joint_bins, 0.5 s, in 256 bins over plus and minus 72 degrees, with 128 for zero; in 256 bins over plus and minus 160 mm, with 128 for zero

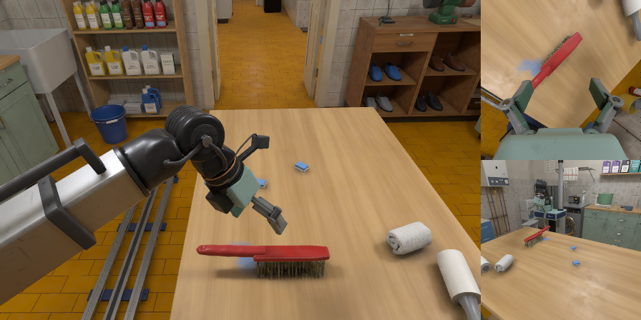R joints -35 105 147 66 -11 -82 -16, 679 391 174, 43 8 -90, 71 -64 28, 96. Torso joints 566. Base. Camera 660 -9 611, -3 80 -59, 100 1 -3

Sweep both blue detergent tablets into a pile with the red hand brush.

118 123 109 111 120 128 207 255 128 128 128 128
